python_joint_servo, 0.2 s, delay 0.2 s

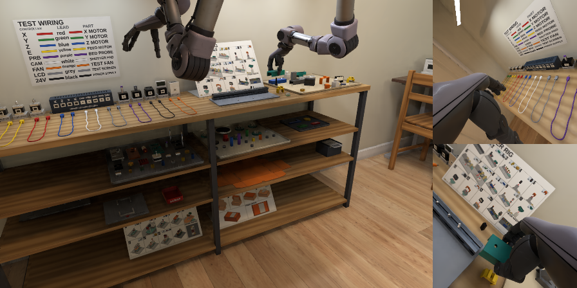R joints 5 22 96 21 -64 3, 514 -400 965, 0 0 -100, 100 -1 0, 35, tips 15 22 124, 23 71 126, 5 71 125, -12 42 56, -28 39 51. L joints 10 17 130 155 106 -143, 472 335 1141, 12 23 -97, -62 -74 -25, 96, tips 15 12 123, 26 -105 124, 5 -106 125, -16 -106 122, -40 -102 103. Torso joints 701. Base. Camera -634 735 1236, 77 -50 -39, -55 -83 -5
right.servo_j([0.090, 0.387, 1.674, 0.361, -1.110, 0.051])
right.gripper.move(0.035)
right.move_thumb(0.015, 0.022, 0.124)
right.move_index(0.023, 0.071, 0.126)
right.move_middle(0.005, 0.071, 0.125)
right.move_ring(-0.012, 0.042, 0.056)
right.move_little(-0.028, 0.039, 0.051)
left.servo_j([0.178, 0.289, 2.272, 2.710, 1.851, -2.501])
left.gripper.move(0.096)
left.move_thumb(0.015, 0.012, 0.123)
left.move_index(0.026, -0.105, 0.124)
left.move_middle(0.005, -0.106, 0.125)
left.move_ring(-0.016, -0.106, 0.122)
left.move_little(-0.040, -0.102, 0.103)
torso.move(0.701)
base.move(0.000, 0.000, 0.000)

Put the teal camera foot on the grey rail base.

right.servo_j([0.090, 0.393, 1.673, 0.366, -1.108, 0.052])
right.gripper.move(0.020)
right.move_thumb(0.019, 0.056, 0.111)
right.move_index(0.021, 0.051, 0.120)
right.move_middle(0.005, 0.054, 0.119)
right.move_ring(-0.011, 0.041, 0.056)
right.move_little(-0.027, 0.039, 0.051)
left.servo_j([0.178, 0.280, 2.272, 2.700, 1.849, -2.507])
base.move(-0.022, 0.045, 0.039)
